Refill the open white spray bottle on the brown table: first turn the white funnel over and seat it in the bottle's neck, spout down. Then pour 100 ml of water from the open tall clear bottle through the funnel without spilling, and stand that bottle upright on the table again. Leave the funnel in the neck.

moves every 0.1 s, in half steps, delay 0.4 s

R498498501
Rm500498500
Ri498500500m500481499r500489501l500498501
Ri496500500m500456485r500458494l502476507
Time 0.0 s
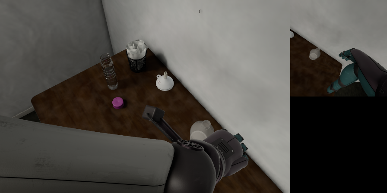C560 R529619283500600500584500555096t515488623i521606624m504606625r487607622l472604602e430526264

Ri495500500m502444462r502436467l506446496
Rm502457456r503448447l507438468
Ri498500500m502481468r502475456l504461454
Rl502488462
Rm500499494
Rm500500495r500501495l501500494
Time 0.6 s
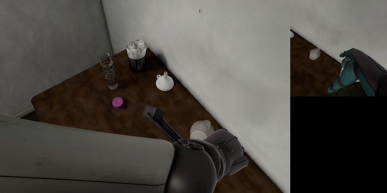C560 R529619283500600500584500554073t515488623i516605624m505548592r489543592l477551599e430526264

R495500504502502499500l500500498
R493504512506504500500
R494506514506504500500e498502486
Re499508467
Re497512453
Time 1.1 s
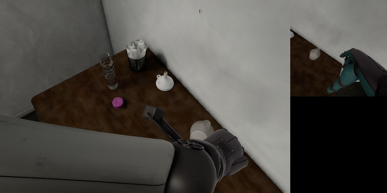C560 R529619283500600500584500554072t515488623i516605624m506544575r490540568l479539560e430526264

Re495514445
Re495518445
Re495520445
Re497522445
Re497524445
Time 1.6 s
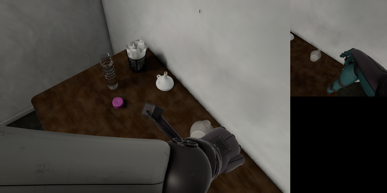C560 R528620285499600503585499553072t515488623i516605624m506544574r490540567l478539560e430527258

R496498501t500502501i500498501e498526447
R494504516508506500500t500512501i499489501e499524459
R488514539518512499500i499489501
R481528566529520500500t500513501i500486501
R477538587538526502500i500487500
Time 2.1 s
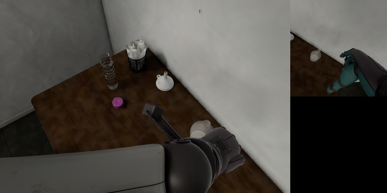C560 R528620285500600503585499553071t515488623i516605624m506544574r490540567l478539560e429532246

R472544601544530502500t500505499i500487500
R470548608548532501500t500509500i500489500
R468550610550534501500t500510500i500495500
R468552610550534501500t500510500i500496500
R468552610550534501500t500498500
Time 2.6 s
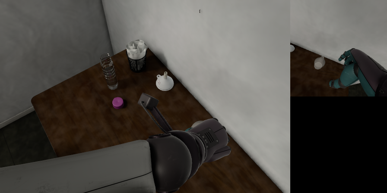C560 R525626300500597524592490539045t515503625i515584625m506544574r490540567l478539560e431535243

R468552610550534501500t500510499i501484498m500500498r500500498l501500498
R467552613550534501500t500502500i500499500m501500500r500500499l501500500e562602491
R468552615550534501500
R468552615550534501500t500499500m500500501l500500501
R468554615550534501500
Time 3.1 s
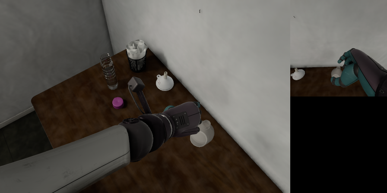C560 R519637325509582556598483509032t515512625i515575625m506544574r490540566l479539559e439547240

R467554613550534501500t500501500
R468554615550534501500
R470558608548532501500
R474562601544530500500
R482570586534524501500
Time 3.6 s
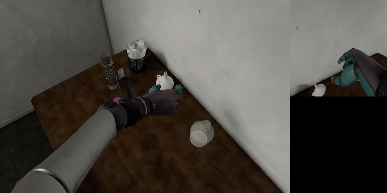C560 R512648350525557578597487479029t515516625i515576625m506543574r490540566l479539560e453577243

R489578574525518501500e502626582
R499586556516512500500
R505594542
R509596531e495554564
R511596526e498534567
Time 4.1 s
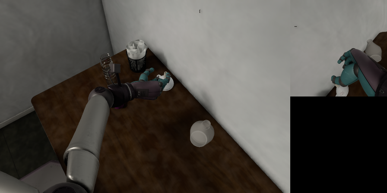C560 R508663373542532585590499456028t515517625i515576625m506543574r490540566l479539560e459609260

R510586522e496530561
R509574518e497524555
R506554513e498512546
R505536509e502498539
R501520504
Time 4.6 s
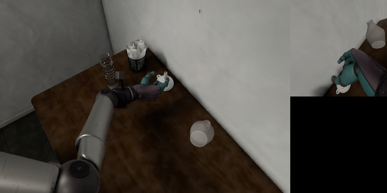C560 R510682379543529585589500455028t515517625i515576625m506543574r490540566l479539560e458622274

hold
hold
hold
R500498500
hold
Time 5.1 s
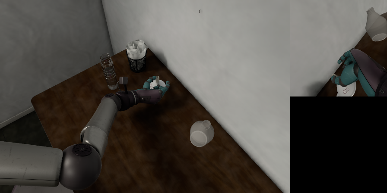C560 R511690382543529585589500455028t515517625i515576625m506543574r490540566l479539560e457624281

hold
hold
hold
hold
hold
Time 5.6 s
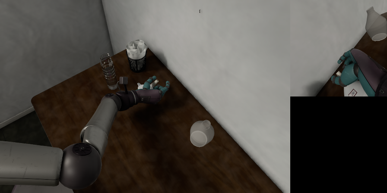C560 R511690382543530585589500455028t515517625i515576625m506543574r490540566l479539560e457624281

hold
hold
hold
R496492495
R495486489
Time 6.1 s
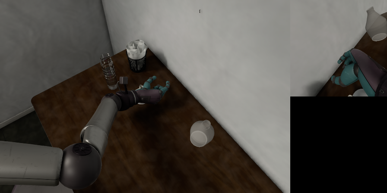C560 R511690382543530585589500455028t515517625i515576625m506543574r490540566l479539560e457624281

R490474478
R481466468500496500500
R467462457500492500500
R453466449500484500500
R437476445500476500500
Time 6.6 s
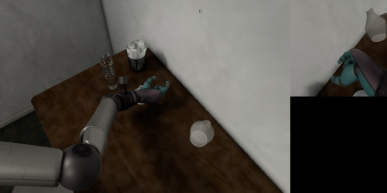C560 R510688380543530585589500455028t515517625i515576625m506543574r490540566l479539560e458623279

R426488442500472500500
R423500447502470499500
R427514454502474499500
R441524469502480499500e486508458
R455534479500486500500e487520477
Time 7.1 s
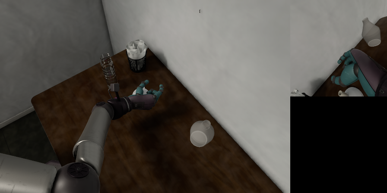C560 R500682370533530590594500466028t515517625i515576625m506543574r490540566l479539560e459614264

R470532490
R482526495
hold
hold
hold
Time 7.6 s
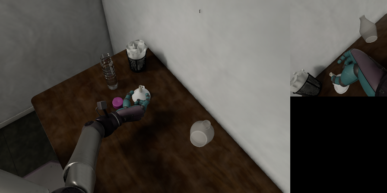C560 R488687363520529593598500479028t515517625i515576625m506543574r490540566l479539560e457616256

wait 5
R500504506t500503500i500498500
R501510512t500508499i500493499m500500499r500500499l500500499
R505522526t500503500i500498500m500500501r500500501l501500500
R506530536t500506499i500494499m500500499r500500499l500500499e507518546
R507534542t500504500i500497500m500500501r500500501l500500501e507520556
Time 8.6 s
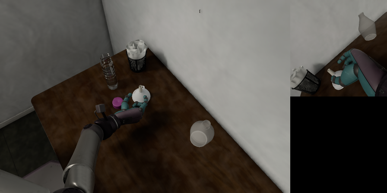C560 R487689363520530593598500479028t515517625i515576625m506543574r490540566l479539560e456617256

R507532540e509512562
R506524536i500497500e506510552
R504516530t500501500i500499500l501500500
R502508522t500506499i501494499m500500498r500500498l501500498
R502502514t500501500i500501500m500501500r500500499l501500500
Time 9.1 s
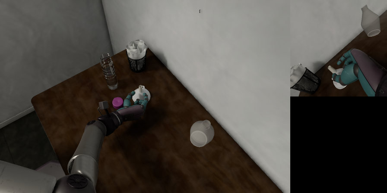C560 R488695370520529594598500480017t515525624i515570625m506543574r490540566l478539560e457621265

R502500508t500505499i500496500m500500499r500500499l500500499
Rt499499500i499502500m500500501r500500501l500500501
Rt500504499i500496499m500500499r500500499l500500499
Rt500499500i500501500m500500501r500500501l500500501
Rt500504500i500496500m500500499r500500499l500500499
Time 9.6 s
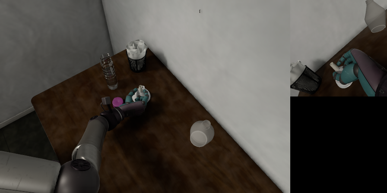C560 R489698375520529594598500479012t515529624i516568625m506544573r490540565l479539559e458622271

Rt500501501i500499501m500500501r500500501l500500501
Rt500502501
Rt500502501i500498501
Rt500504500i500496500
Rt500505500i500495500
Rt500501499i500498499
Rt500505498i500494498m500500499r500500499l501500499
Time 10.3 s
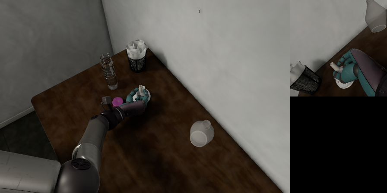C560 R489698375520530593598500479006t515532625i516564626m506543574r490540566l478539560e458622271

R498500499t500510497i501490497m500500497r500500497l501500497
Rt501512496i502489497
Rm500500497r500500497
Rm500500497r500500497l501500497
Rm500500497
Rt501510497i501489496m500500497r500500497
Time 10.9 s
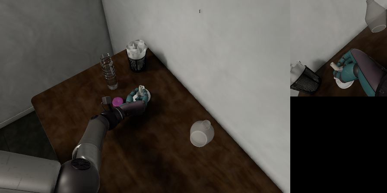C560 R489698375520529593598500479004t515534624i515562625m506544572r490540564l479539558e457622271

Rm500500497r500500497l500500498
hold
Rm500500497r500501497l500501498
hold
hold
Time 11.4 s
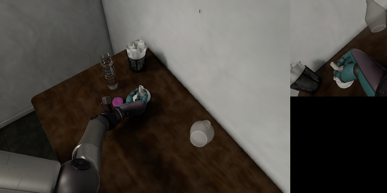C560 R489698375520530593598500479003t515535624i516562625m507544568r490540560l479539555e457622271

R500490500501502502500i502489497m500501498r499501499l500501499
R499480498502502506500
R499462498503504510500
R501446496504504515500r500501499l500501499
R505434495508506523500
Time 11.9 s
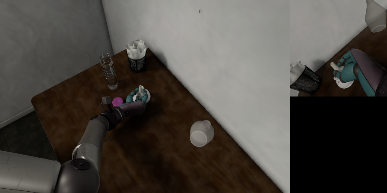C560 R489698375520530593598500479003t515535624i515562625m507544565r490541557l479540552e458622271

R511426489513508532500
R517430481519512540500
R526436474524514547500
R532448466529516552500
R537456463530518556500
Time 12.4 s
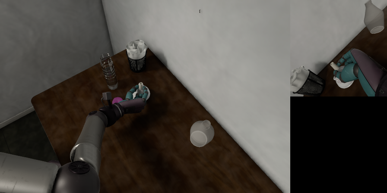C560 R490688374520529594596511476004t515535624i516562625m507545563r490542556l478542551e460614266

R537460461533518557500
R539460460533518557500
R539460460533518557500
R539462460533518557500
R539462460533518557500
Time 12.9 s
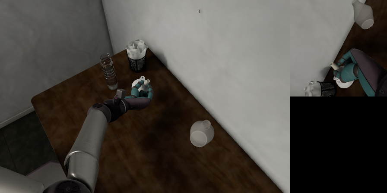C560 R497676368522519596582550471004t515535624i516562625m507545563r490542556l478542551e459604254

R539462460533518557500
R537460461533518557500
R537460461533518557500
R537462461533518557500
R539464460534516557500
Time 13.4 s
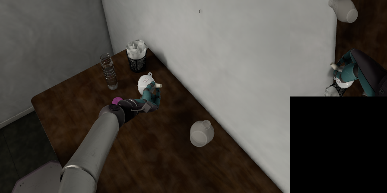C560 R506668360530507595548585479004t515535624i516562625m507545563r490542556l478542551e456593245

R539468460538514554500
R538472458541514551500
R538480458546512547500
R540488456550512544500
R540494456551512542500
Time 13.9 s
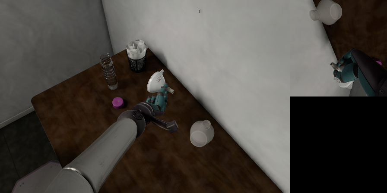C560 R516659351542499591501600501004t515535624i516562625m507545563r490542556l478542551e455577246

R539496454552512539500
R540496456554512539500
R538496456554512539500
R540496456555512541500
R538496456554512539500
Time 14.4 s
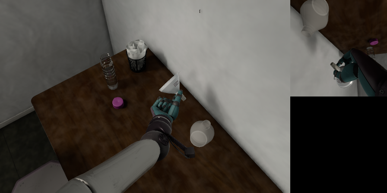C560 R525656342552486584471590533004t515535624i516562625m507545563r490542556l478542551e454582243

R538496458554512539500
R538496458554512539500
R537498461552510537500
R534502466549508536500
R528510475543506529500
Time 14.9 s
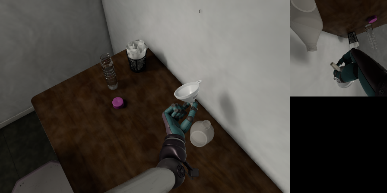C560 R534655332566473570453558567004t515535624i516562625m507545563r490542556l478542551e454596240

R523518485538504525500
R517524493528502519500
R510526499520498513500
R506520500512498507500
R502516501507498504500
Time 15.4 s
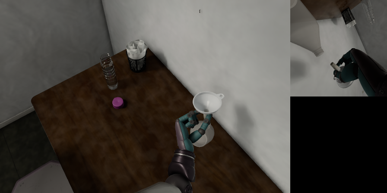C560 R543655324578470555447516583004t515535624i516562625m507545563r490542556l478542551e453610243

hold
hold
hold
hold
hold
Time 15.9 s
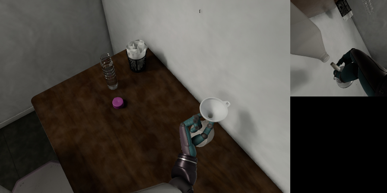C560 R545660324580471552445500584004t515535624i516562625m507545563r490542556l478542551e454618249

R496498501
hold
R496498501
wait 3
R496498501e510486512
Re516476520
Re521468530
Re519468532
Re520470534
R500500500
